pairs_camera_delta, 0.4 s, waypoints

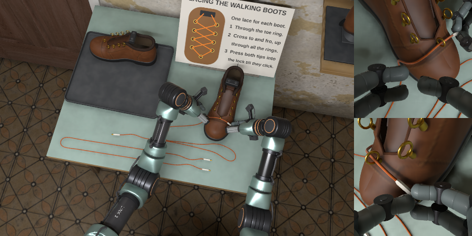R 206 36 1417, -53 2 85, 83 -19 52, 0, tips 0 -7 129, 12 6 130, -12 4 129. L 100 -16 1387, 49 25 84, 48 72 -49, 8, tips 0 13 129, 12 -12 131, -12 -12 130. Base. Camera 2144, 1 -36 -93

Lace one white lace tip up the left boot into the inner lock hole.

R: position x=+0 y=+0 z=+0 thumb thumb_x=+0 thumb_y=+3 thumb_z=-2 index index_x=+0 index_y=-3 index_z=-1 middle middle_x=+0 middle_y=+0 middle_z=-1 | L: position x=-22 y=-15 z=-34 rotation rx=+4.3 ry=+9.0 rz=-5.1 grip=-1 thumb thumb_x=+0 thumb_y=+0 thumb_z=+0 index index_x=+0 index_y=+0 index_z=+0 middle middle_x=+0 middle_y=+0 middle_z=+0 | base forward=+0 left=+0 turn_left=+0.0
